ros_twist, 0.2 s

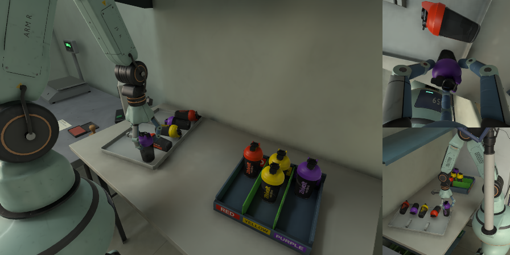R 309 54 95, -1 0 -100, -2 -100 0, 54, tips 0 -34 146, 31 17 146, -31 18 146. Base. Camera -32 -512 516, 62 59 -51, 67 -74 -5

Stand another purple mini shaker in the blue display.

twist: {linear: {x: 0.000, y: -0.020, z: 0.135}, angular: {x: 0.00, y: 0.00, z: 0.04}}
gripper: {position: 0.039}
thumb: {thumb_x: 0.000, thumb_y: 0.000, thumb_z: 0.000}
index: {index_x: 0.000, index_y: 0.000, index_z: 0.000}
middle: {middle_x: 0.000, middle_y: 0.005, middle_z: 0.003}
cmd_vel: {linear: {x: 0.000, y: 0.000}, angular: {z: 0.00}}
